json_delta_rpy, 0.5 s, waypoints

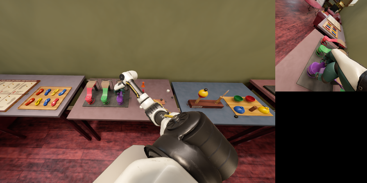R 540 -320 149, 0 1 -100, 73 69 1, 23, tips 15 20 124, 14 72 125, 7 43 74, -10 40 66, -21 39 59. Base. Head -44 46. Camera 50 -58 758, 50 -48 -73, -69 -72 0

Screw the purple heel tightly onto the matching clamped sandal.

{"arm": {"position": {"x": 17.0, "y": 1.1, "z": -1.8}, "rotation": {"roll": -0.8, "pitch": -0.3, "yaw": 0.5}, "grip": 0.19, "thumb": {"thumb_x": 0.6, "thumb_y": -0.7, "thumb_z": 0.2}, "index": {"index_x": -0.9, "index_y": -7.5, "index_z": -1.2}, "middle": {"middle_x": -0.1, "middle_y": 0.1, "middle_z": 0.2}, "ring": {"ring_x": -0.1, "ring_y": 0.2, "ring_z": -0.9}, "little": {"little_x": 0.2, "little_y": 0.1, "little_z": 0.0}}, "base": {"forward": 0.1, "left": 0.1, "turn_left": 0.0}, "head": {"pan": 0.1, "tilt": 0.0}}
